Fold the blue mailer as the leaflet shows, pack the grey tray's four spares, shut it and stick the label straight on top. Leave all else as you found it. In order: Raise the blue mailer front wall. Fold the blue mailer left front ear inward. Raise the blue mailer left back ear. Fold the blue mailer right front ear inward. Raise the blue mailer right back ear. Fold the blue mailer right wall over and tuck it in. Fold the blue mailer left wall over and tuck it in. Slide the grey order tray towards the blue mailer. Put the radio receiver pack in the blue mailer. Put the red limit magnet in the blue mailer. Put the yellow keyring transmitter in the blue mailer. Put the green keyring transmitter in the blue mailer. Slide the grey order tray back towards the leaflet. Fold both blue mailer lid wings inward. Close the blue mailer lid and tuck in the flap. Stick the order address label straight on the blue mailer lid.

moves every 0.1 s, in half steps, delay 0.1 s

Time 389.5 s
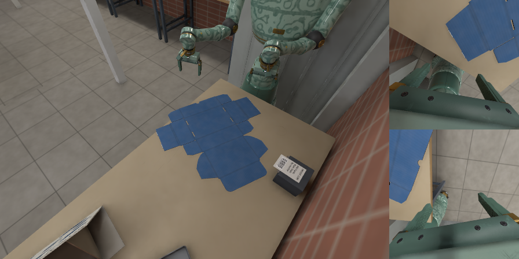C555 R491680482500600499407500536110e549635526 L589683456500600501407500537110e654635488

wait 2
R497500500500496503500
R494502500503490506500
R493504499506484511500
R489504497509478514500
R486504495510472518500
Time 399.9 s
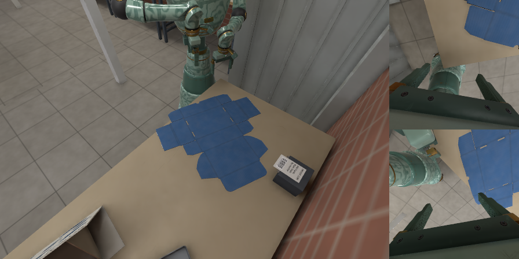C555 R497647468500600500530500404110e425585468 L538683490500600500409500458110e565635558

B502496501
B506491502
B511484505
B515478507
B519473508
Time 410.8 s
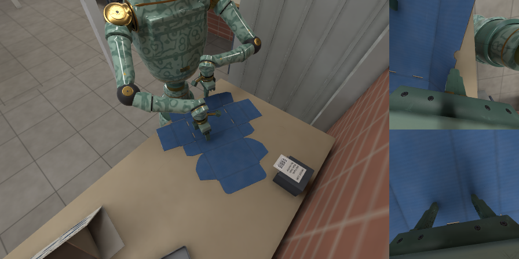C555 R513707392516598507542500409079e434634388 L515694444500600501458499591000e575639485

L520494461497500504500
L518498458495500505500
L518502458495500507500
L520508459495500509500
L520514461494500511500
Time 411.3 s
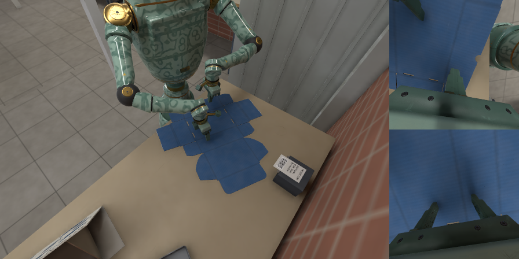C555 R513707392516598507542500409079e434634388 L520693434496600499458500591000e576639484

L517520464492500511500
L517522466492500511500
L512520475
L506516487
L503512492
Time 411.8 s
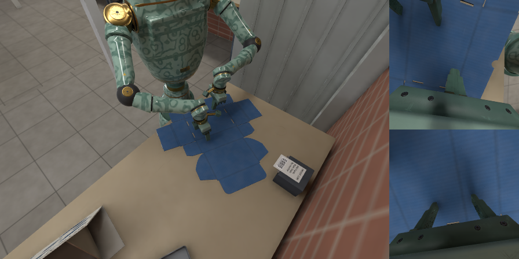C555 R513707392516598507542500409079e434634388 L524699425488599494458500591000e575641487

L505512493
L503512494
L501512496
L500512498
L502512498
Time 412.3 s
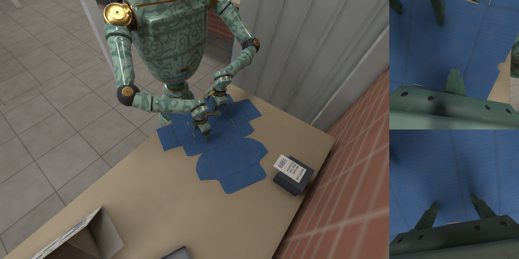C555 R513707392516598507542500409079e434634388 L525701424488599494458500591000e574642487

L502510498
L500508498
hold
hold
hold
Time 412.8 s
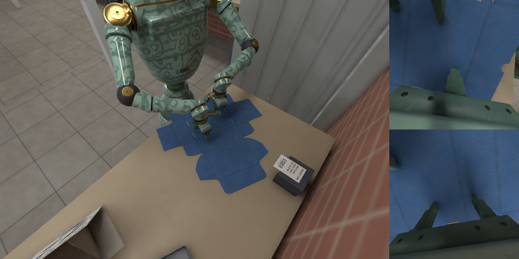C555 R513707392516598507542500409079e434634388 L525704423488599494458500591000e573643487

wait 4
L493472521502500498500e507496505
L483446548503500494500
L471452573503502492500
L462476591505502491500
L457492599507502491500
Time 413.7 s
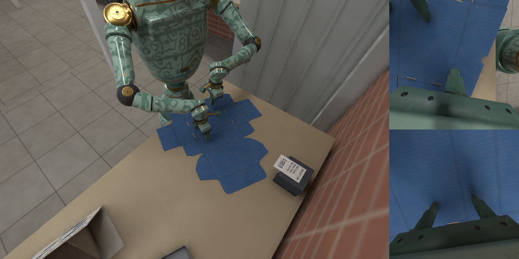C555 R513707392516598507542500409079e434634388 L519695437493600496459501591000e577641490

L460502595505502493500
L468524576505502493500
L478546555505502493500
L487558530505502495500
L494556511
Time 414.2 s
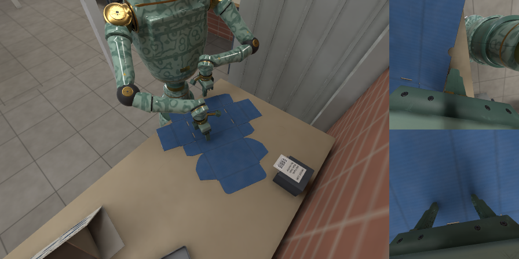C555 R513707392516598507542500409079e434634388 L512701454499600499460500592000e575645493

L500542502
L502526500
L502512500
hold
hold
R500518498500502500500 L500504500
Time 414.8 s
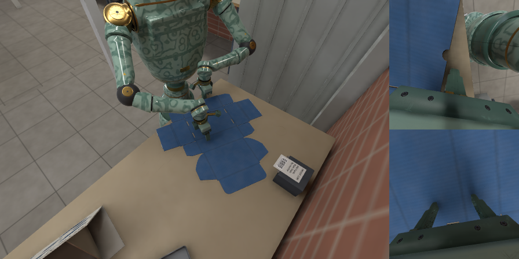C555 R513707392516598507542500409079e434634388 L511709455499600500460500592000e572649496

R501518490500504500500 L500502498
L503502496
R499518494500504500500 L503502492
L505502491
L506502487
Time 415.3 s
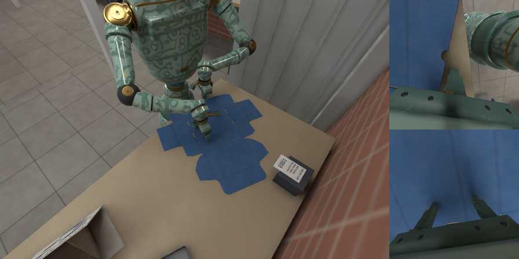C555 R513707391516598507541500409079e435634388 L512709454499600500460500592000e572648495

L506502485
L506502485
L506502487
L506502487
L504500488
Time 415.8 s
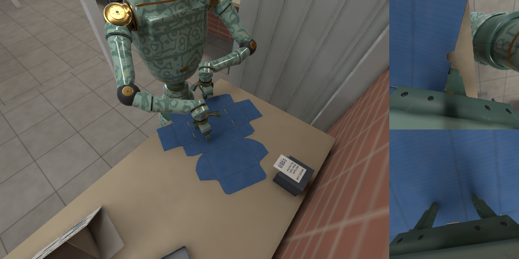C555 R513707391516598507541500409079e434634388 L513709452499600500460499592000e572648494

L503498490e496504501
L503484492
L504472488
L504464484
L507464483
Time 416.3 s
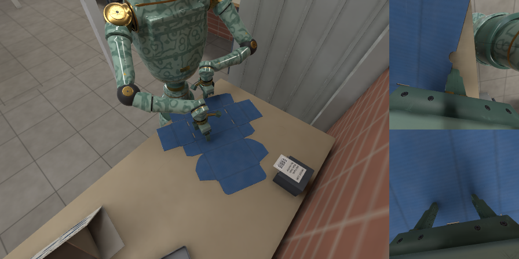C555 R513707391516598507540500409079e434634388 L514705450499600500460500592000e573647494

L507464479
L509466477
L510468473
L511470469
L513474466
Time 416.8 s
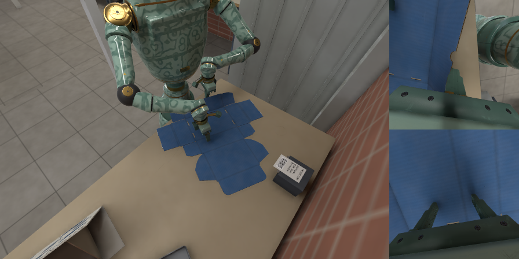C555 R513707391516598507540500408079e434634388 L516696445499600500460499592000e575641488

L514480462
L516488458
L519496454498500502500
L522504451497500504500
L522508451495498507500
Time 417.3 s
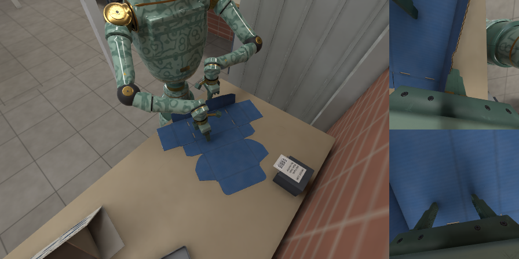C555 R513707391516598507540500408079e434634388 L520693435498600500461499592000e576639484

L521510455495498509500
L521514457495500509500e494514511
L520522459495500509500
L517526464495500509500
L512524473495500507500
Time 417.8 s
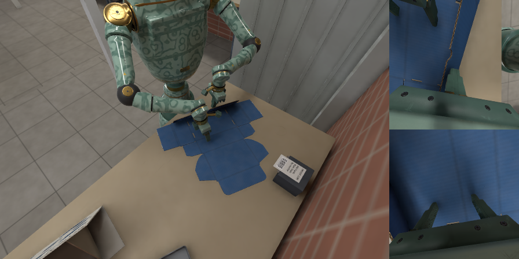C555 R513707391516598507540500408079e434634388 L524697425488599496460499592000e574641486

L509518483
L506516489
L505518491
L505520493
L505522495
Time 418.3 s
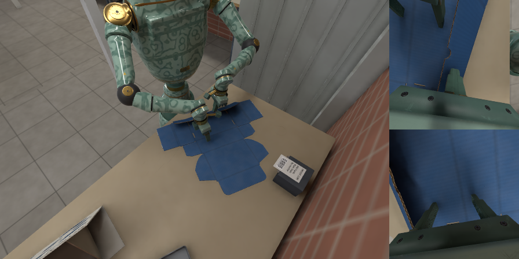C555 R513707391516598507540500408079e435634388 L525699423486599494461500592000e573642487

L503524494
L503526496
L503526496
L503528496
hold
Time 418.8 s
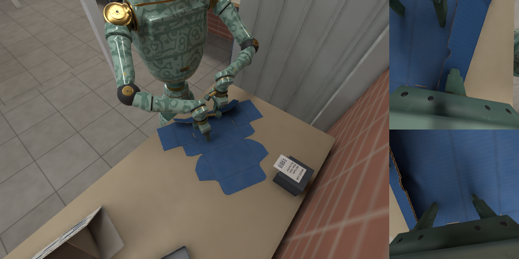C555 R513707391516598507540500408079e435634388 L526701422487599494460501592000e573643486

hold
L502524500
hold
hold
hold
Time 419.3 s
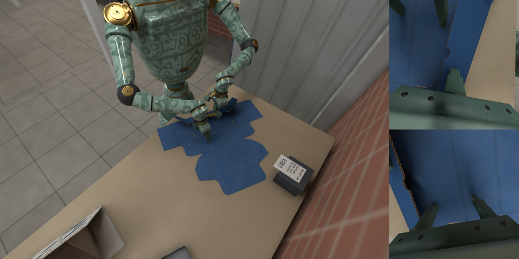C555 R513707391516598507540500408079e435634388 L526701421487599493460501592000e572643486

hold
hold
hold
hold
hold
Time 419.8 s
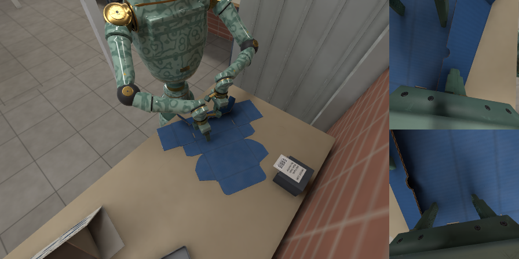C555 R513707391516598507540500408079e434634388 L526702421487599493460501592000e572644486

hold
hold
hold
hold
hold
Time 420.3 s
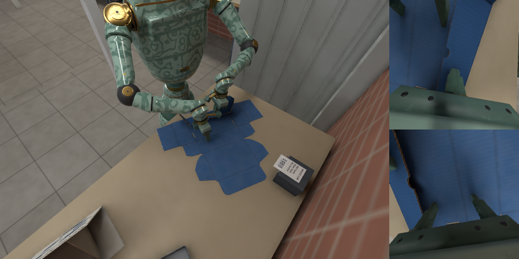C555 R513707391516598507540500408079e434634388 L526702421487599493460502592000e572644486

hold
hold
hold
L498480514504502501500
L496448526
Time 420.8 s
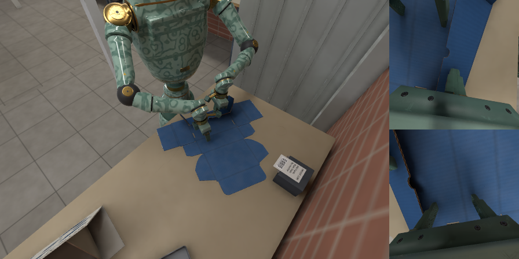C555 R513707391516598507540500408079e434634388 L526701422487599494461501592000e573643487

L494436540502502500500
L492442553500502498500
L506456570501500494500
L524470580499500490510
L541482589498500486508
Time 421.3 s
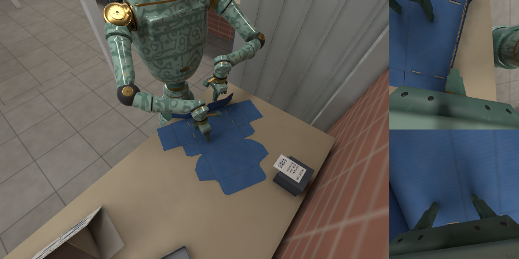C555 R513707391516598507540500408079e434634388 L527688437491599492462504592000e582637494

L551490591498500484511
L550506582498500486500e529490579
L543524565498500488516e515502577
L533554539496500489500e500514565
L530574515493500493500
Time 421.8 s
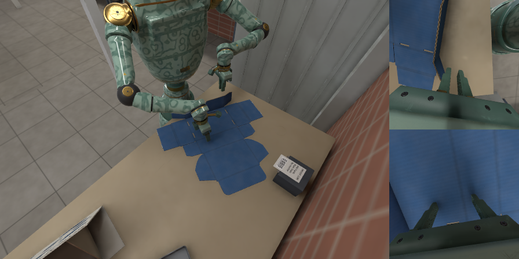C555 R513707391516598507540500408079e434634388 L538690455503599489462511592016e589634510

L541574496489500494500
L555560482487500494500
L551538471490500497500
L536520465496500499519
L518504460499500504500
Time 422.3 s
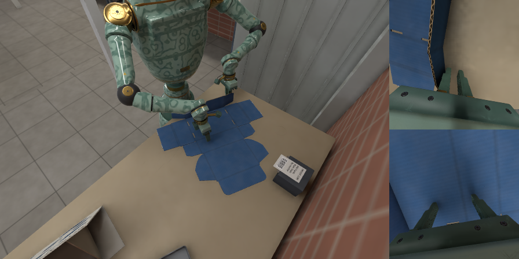C555 R513707391516598507540500408079e434634388 L550705451507598481463520591016e588637519

L502494460502500510540
L484488455506502515540
L471484449508502517540
L457484451506502517526
L445490460504500517500
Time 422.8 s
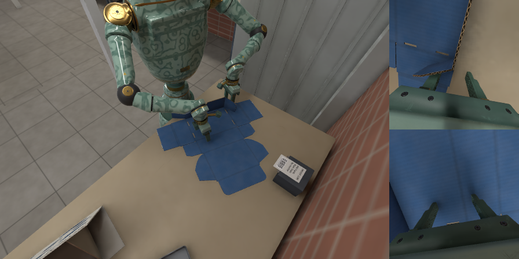C555 R513707391516598507540500408079e434634388 L545703440495599486462511592065e586637509

L435494476502500510500
L434498492
L456498497
L484500496500500500467
L499498494
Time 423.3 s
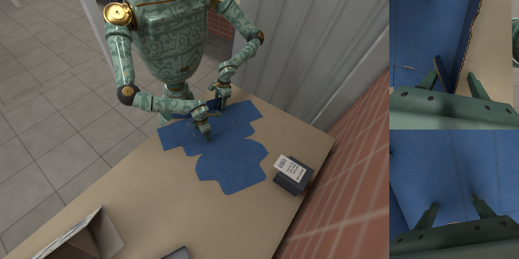C555 R513707391516598507540500408079e434634388 L532702436490599487461509592054e582641501

L501498494500500500460
L501500494500500500468
hold
R500500498500500500500 L500500500500500500500
hold
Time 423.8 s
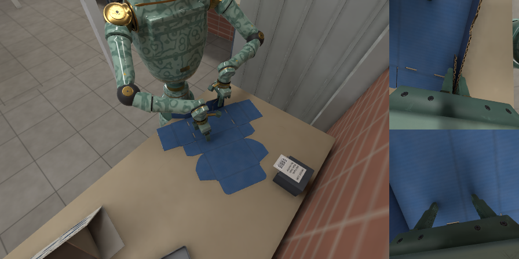C555 R513707391516598507540500408080e434634388 L532701435491599486461509592008e582641501

hold
hold
hold
R500506500 L506496487
R500510500 L512492473500500500536
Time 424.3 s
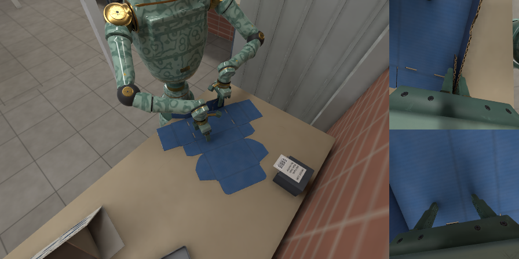C555 R513707391516598507540500408079e434633388 L533701435490599487461508592008e582640500

L516482458
L517470456498500500540
L518442472498500500540
L523420493500496500531
L546430505502484500500
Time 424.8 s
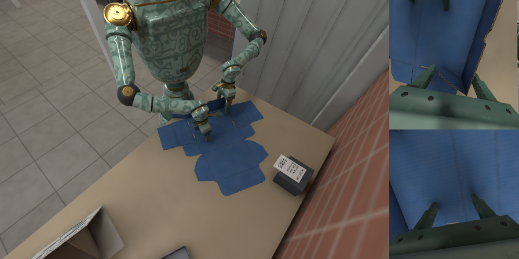C555 R513707391516598507540500408079e435633388 L537692427491599486461509592088e583637495

L570454504504470501465
L587478497506450501500
L593496488508434501460
L589508475510428501465
L580516463508426501461
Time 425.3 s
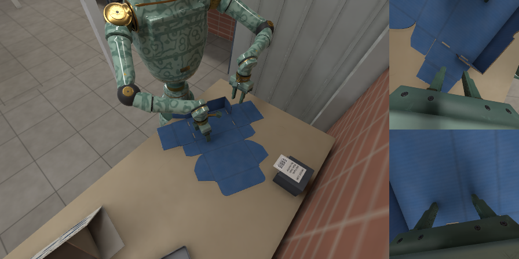C555 R513707391516598507540500408079e435633388 L559684425496599489423504564017e590627499

L572522452508426501500
L565528441508426501500
L560536436508426499500
L554542437508426499500
L545552444506428499500
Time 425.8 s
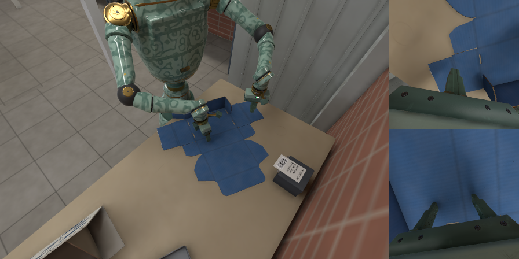C555 R513707391516598507540500408079e435633388 L575692412499600495400500508000e586627489

L536560451506432499500
L521564467504448499500
L509560481502466498500
L503546492
L500528498498496498500
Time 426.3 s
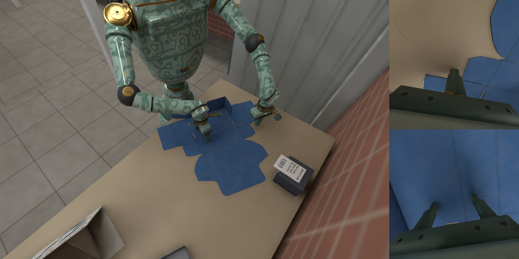C555 R513707391516598507540500408079e435633388 L581708404499600501408500462000e572631472

L500514500
hold
hold
L496504497500502500500
L493502495
L489502492
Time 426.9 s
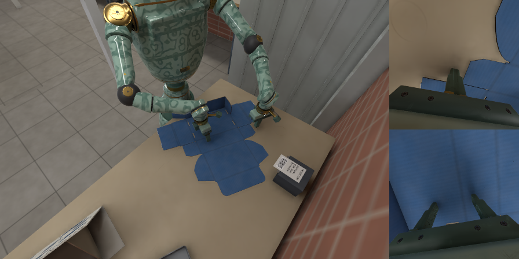C555 R513707391516598507540500408079e435633388 L581709404500600500408500461000e572631472

L489502490500502500500
L491502493
L491502493
L489502492500502500500
L489502492
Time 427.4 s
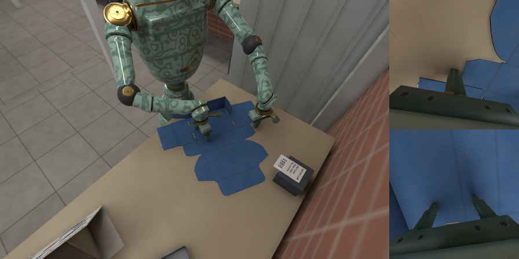C555 R513707391516598507540500408079e435633388 L580709402500600500407500462000e570631471

L489500492
L491500493498502502500
L493500493
L491500493500502500500
L491498493500502500500
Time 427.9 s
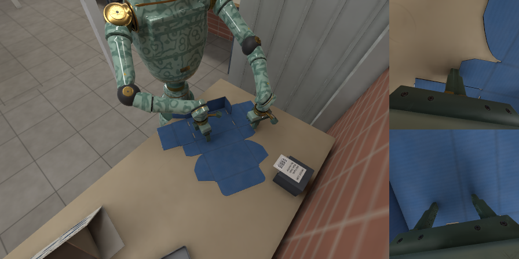C555 R513707391516599507540500408080e435633388 L578709401500600500407500463000e569631469

L491494493
L487476494
L483456493
L473448490
L468450487
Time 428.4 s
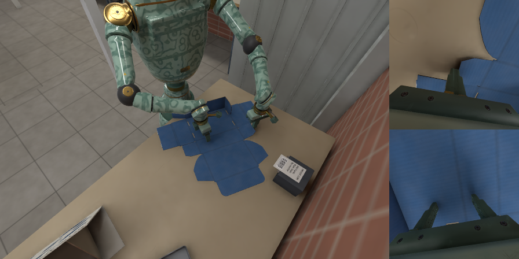C555 R513707391516599506539500408080e435633388 L576703400501600500407501464000e572629470

L460456484
L452464483
L444480480
L439498477
L437518474
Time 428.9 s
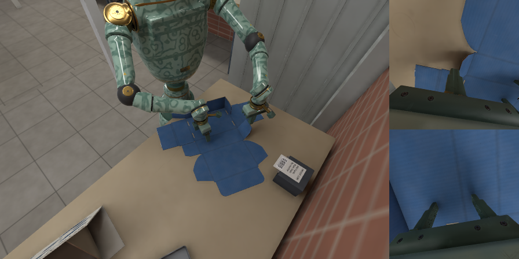C555 R513707391516599506539500408080e435633388 L568693396501600500407501464000e571627468

L443522477
L448530480
L452536481
L460546484
L470550487
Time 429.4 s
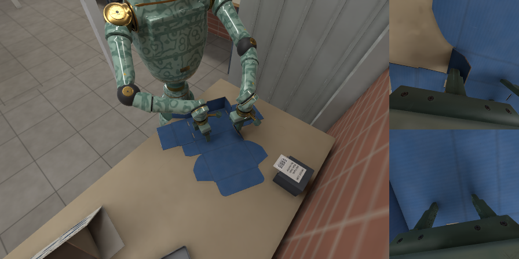C555 R513707391516599507539500408080e435633388 L553699391500600500407500464000e561629461

L483538493
L492522497
hold
L500508500
hold
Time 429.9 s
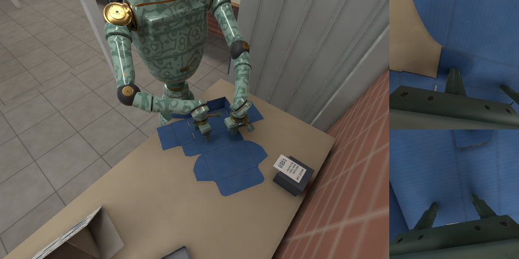C555 R513707391516599507539500408080e435633388 L549707389500600500407500464000e554631459

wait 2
L498464502500502500500
R499504504 L495424503500508500500e551478514
R495470509 L494418511498526502500e556476518
R483432520500500500496 L489440523498542502511
R464414535 L479464531498558502500
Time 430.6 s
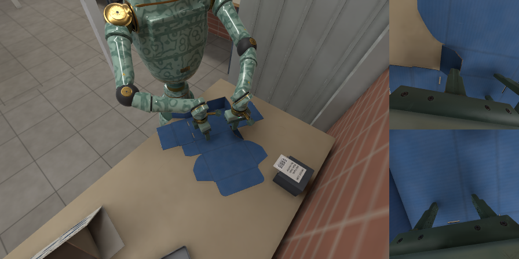C555 R512701392516599507539500408075e432631386 L547693391500600498402499480009e564628463

R448424551500500500472 L477486535498570502515
R438438564 L478504537498574502500
R433450571497500504472 L480516538498574502514
R429466580495502507500 L481524536498574502500
R429480584491504509500 L481528536497574504513
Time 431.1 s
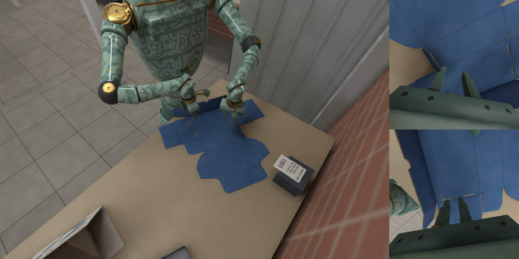C555 R497686407515599504539498408020e421624382 L542693399497600496408499538038e569631469

R428492586488506512500 L481528536497574504500
R430500587486506512497 L481528534498574502514
R437514582486504512500 L481528532496570501500
R446532567486504510500 L481530530498564502514
R458558538489504506500 L489536521498546502500
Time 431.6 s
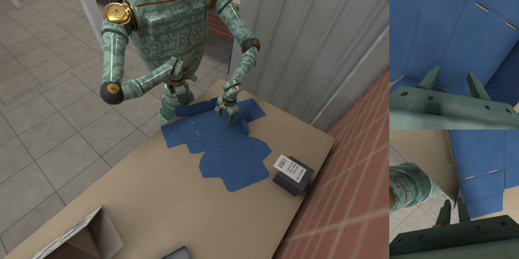C555 R480687428507599492535490407017e423625382 L537700407493600496451500587078e570636475

R471578508490502501500 L495542509498524502500
R471576476488500498500 L497534504500508500500
R471560453486498496500 L498522502
R480538446490500497500 L498514500
R495520451496500497518 L500514502
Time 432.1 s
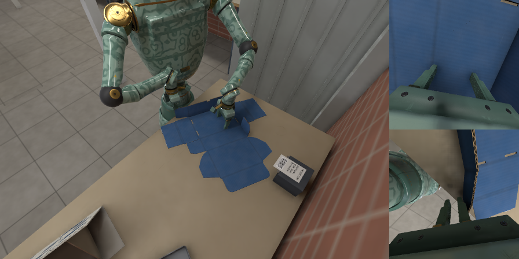C555 R471705423507598481534480408016e415634387 L535708409492600497466500594079e568640477

R512504459505500497500
R525494469509498493527
R542486476515498492500
R555482482517500492507
R566484494518500490500
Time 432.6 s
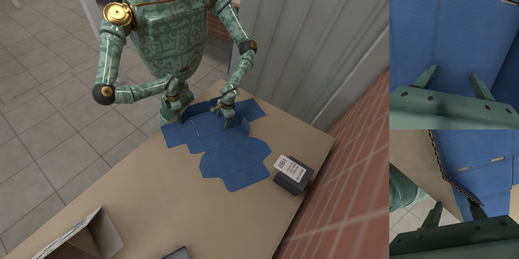C555 R479703415512599490534487407065e414629385 L535708409493600497466500594079e568640477

R569490510514498490500
R565494528509498493500
R555496540
R534498527500500500500
R513498508500500500467
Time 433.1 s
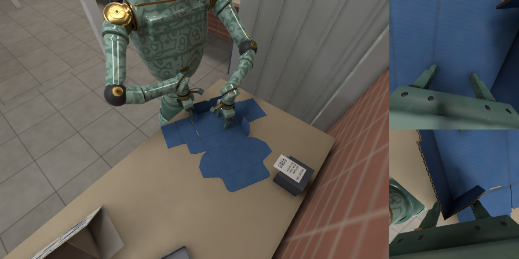C555 R494702422516599497534492406065e425631386 L535708409492600497466500594079e568640477

R505496497
R503498496500500500460
R505500497500500500490
R503502496500500500494
R502500498500500500477
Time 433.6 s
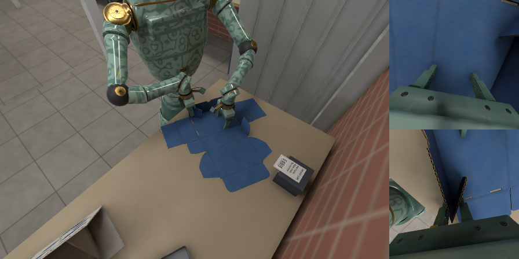C555 R495701421516599497534492406020e426631386 L535708409492600497466500594079e568640477

hold
hold
R526496492
R549492485498500500538
R553482471 L496514501
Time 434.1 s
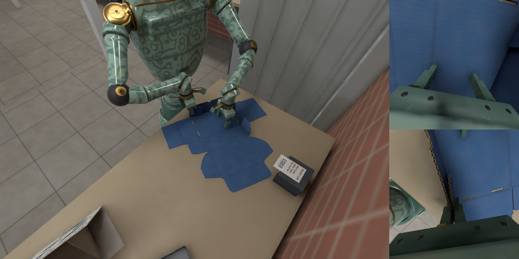C555 R498701420515599498534493406007e429631386 L536708409493600497466500594079e568640477

R538468463498502498540
R509444469500500498540
R489420476500502498540
R466428469500514500500
R448452456502528502466
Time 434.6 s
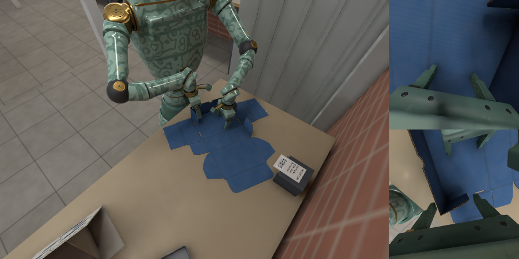C555 R500686413516599497530492405088e427621381 L536708409493600497466500594079e568640477

R438478438505548505500
R440496426507564505460
R451508420507572505464
R466516416507572505467
R481524412507572507500
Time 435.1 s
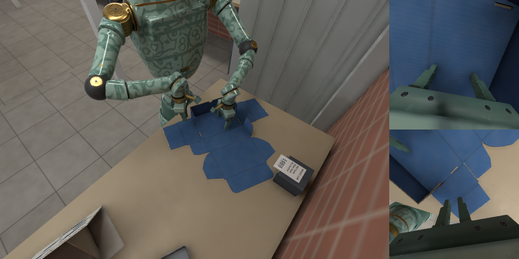C555 R487685394510599495476498403000e412616379 L536708409493600497466500594079e568640477

R493530412507572507500
R499536413505574505500
R502544417505572505500
R507554428505572505500
R509562443505568505500
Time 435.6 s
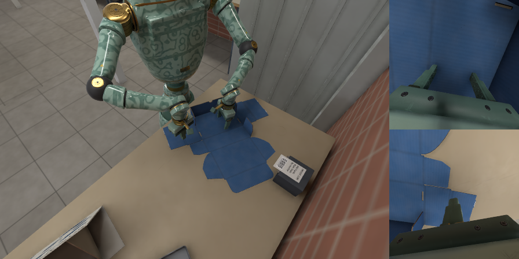C555 R486696372502600498421501439000e417618380 L536708409493600497466500594079e568640477

R507566465504550503500
R503562482502532502500
R501544494
R502526498
R502514500
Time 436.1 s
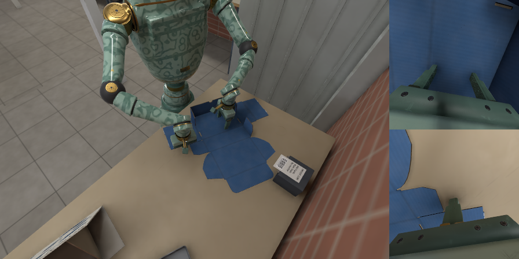C555 R487708366500600501407500462000e423624382 L536708409493600497466500594079e568640477

hold
R500508500500500500500
hold
hold
R500496500
R504486501
